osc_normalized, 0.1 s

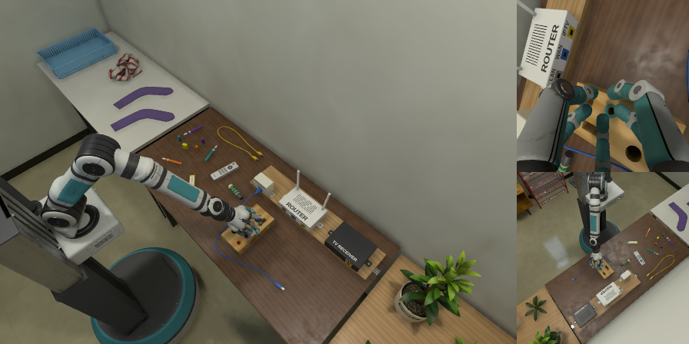R 559 -427 893, 49 -34 -80, -60 53 -60, 31, tips 0 -23 146, 22 -7 146, 14 19 147, -14 19 146, -22 -7 146. Base. Camera 195 -902 2049, 39 46 -80, 72 -70 -5

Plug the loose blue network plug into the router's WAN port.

[-0.017, -0.039, -0.002, -0.037, 0.073, -0.033, 0.61, 0.000, 0.000, 0.000, 0.000, 0.000, 0.000, 0.000, 0.000, 0.000, 0.000, 0.000, 0.000, 0.000, 0.000, 0.000, 0.000, 0.000, 0.000]
